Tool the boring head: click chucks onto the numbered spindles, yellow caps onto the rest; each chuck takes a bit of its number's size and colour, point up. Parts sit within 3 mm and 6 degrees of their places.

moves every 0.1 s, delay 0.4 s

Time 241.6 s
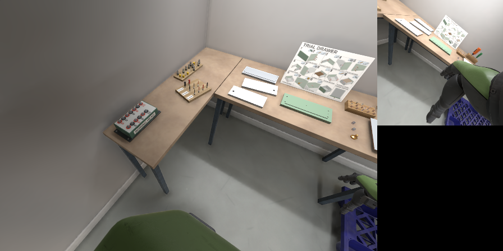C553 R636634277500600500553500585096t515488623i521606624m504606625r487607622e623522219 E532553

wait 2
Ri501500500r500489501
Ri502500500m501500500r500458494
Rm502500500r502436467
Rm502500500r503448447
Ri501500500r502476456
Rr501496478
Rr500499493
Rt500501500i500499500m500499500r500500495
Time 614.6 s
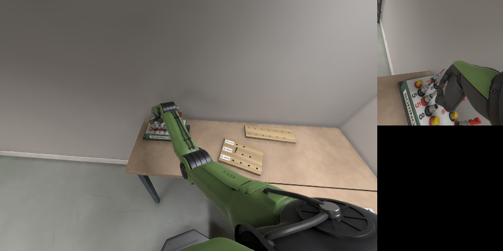C549 R461652392494599514446485583000t517537606i519552608m507544568r490541560e511608300 E483549

R501499501
hold
hold
Rt501503498r500500499
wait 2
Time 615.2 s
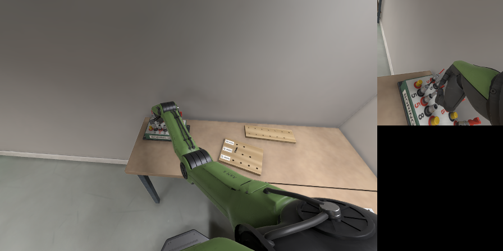C549 R462652392494599515446485583000t517537606i519552608m507544568r490541560e511608301 E483549

R499503500500501501500
R499506500499503502500
R500508500
R500507501500501501500
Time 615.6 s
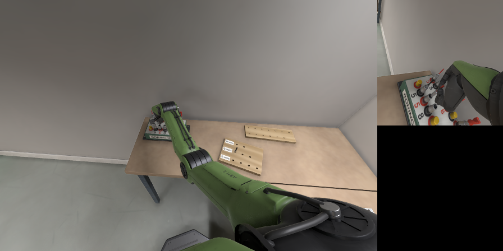C549 R462652392494599515446485583000t518537606i519552608m507544568r490541559e511608301 E483549

R500504500
hold
hold
R500503500
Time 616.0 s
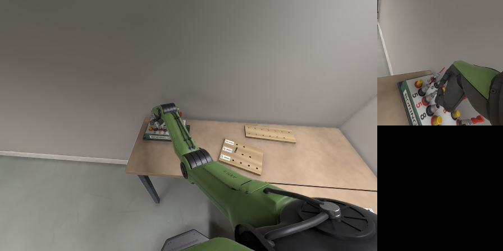C549 R461655392493599514448484584000t518537606i519552608m507544568r490541559e511608301 E483549

R500506500
R500506500
R500506500
R500504500500500500500
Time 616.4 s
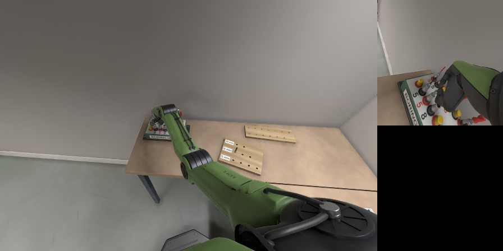C549 R461655392492599514448484584000t518537606i519552608m507544568r490541559e511608301 E483549

hold
hold
Rt501501500i500499499
Rt500500501i500499500
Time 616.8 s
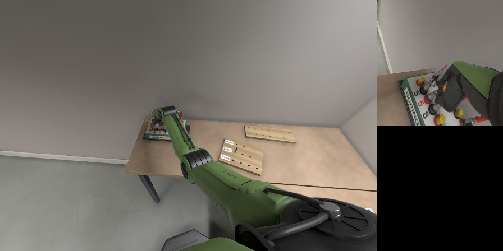C549 R461658392493599514449484584000t518537606i519552608m507544568r490541559e511608301 E483549

Rt500498500i500501500
Rt500497500i500503500
Rt500495501i500504500
R500500500t500493501i499511500m500500502r500500502
Rt500496501i499509500m500500504r500499504
Rt500499500m500500505r500499505
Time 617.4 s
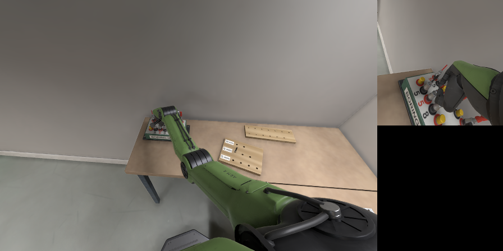C549 R461658392493599514449484584000t518535606i519554608m507544568r490541559e511608301 E483549

Ri499501500m500500504r500499504
Rr500500503
R500496500m500500502
R500490500
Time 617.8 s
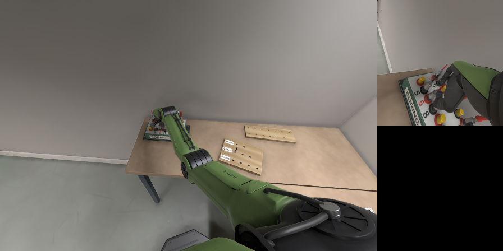C549 R461658392493599514449484584008t517530607i518564608m507543572r490540564e511608301 E483549

R501481500
R503471499
R511472496500501500500
R525482492500503500500
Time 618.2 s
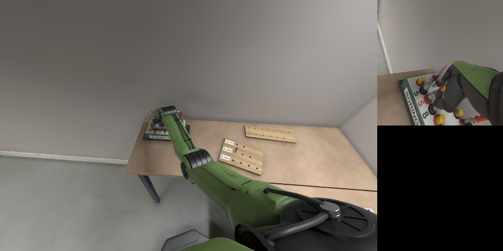C549 R461656392493599514449484584008t518531607i518563608m507543574r490540566e511608300 E483549

R539493489500506500500
R548498486500509500500
R552500485499510500500
R553500484499511499500
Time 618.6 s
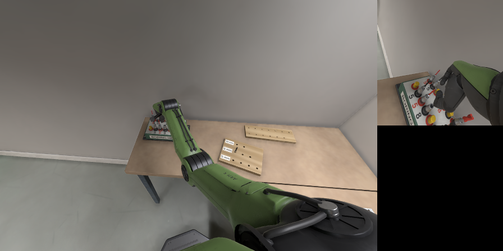C549 R469645390493599515451484586008t518531607i518563608m507543574r490540566e513612298 E483549

R553500485499512499500
R553500485499513500500
R553500485498513500500
R553500484498514499500
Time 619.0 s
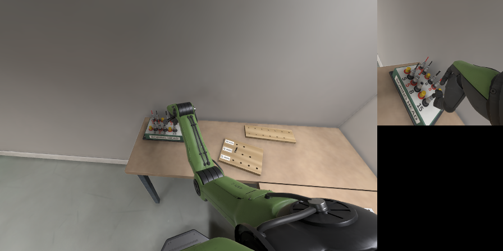C549 R488645384495599515463484592008t518531607i518563608m507543574r490540566e525622290 E483549

R553500485498515499500
R553501485498516500500
R553500484498517500500
R553500484498517500500
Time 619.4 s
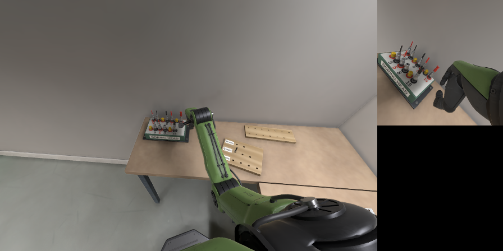C549 R514645376498599514485486598008t518531607i518563608m507543574r490540566e540628283 E483549

R551500485498518500500
R549500485498519500500
R547499486499519500500
R544500487499519500500
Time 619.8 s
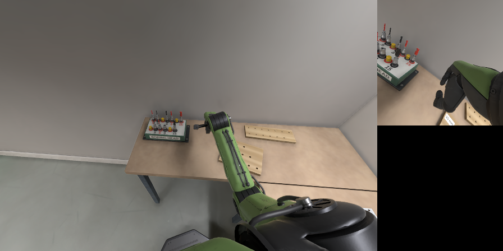C549 R536645370501599511510489599008t518531607i518563608m507543574r490540566e558629278 E483549

R541500487499519500500
R538499488499519500500
R533499490499517500500
R526500493499514500500
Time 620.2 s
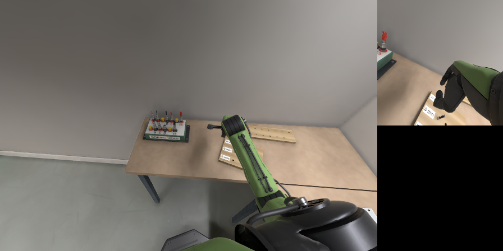C549 R553645364503600509534490594008t518531607i518563608m507543574r490540566e574626274 E483549

R517500495499509500500
hold
R501499499500501500500
hold
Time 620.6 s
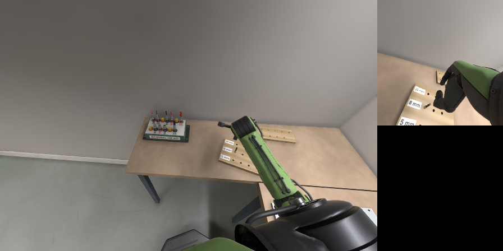C549 R568645360505600507558492581008t518531607i518563608m507543574r490540566e584621272 E483549

hold
R502507499500499500500
R503515499500498500500
R504527498500495500500
R505538497500493500500
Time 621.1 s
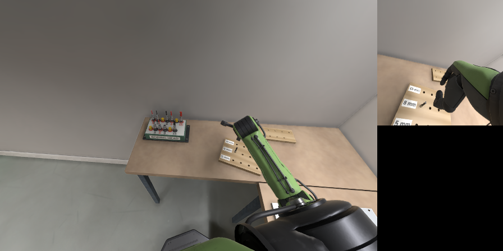C549 R569645359505600507559492580008t518531607i518563608m507543574r490540566e585621272 E483549

R504545497500490500500
R501545499500489500500
R500540500500490500500
R500532500500492500500
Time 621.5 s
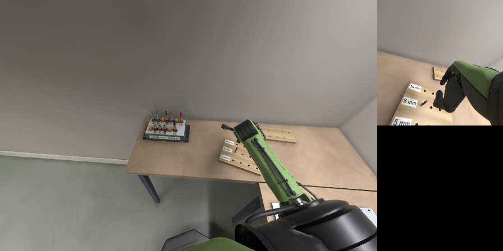C549 R571654359505600507555492583008t518531607i518563608m507543574r490540566e586622267 E483549

R500523500500494500500
R500515500500496500500
R500508500
hold
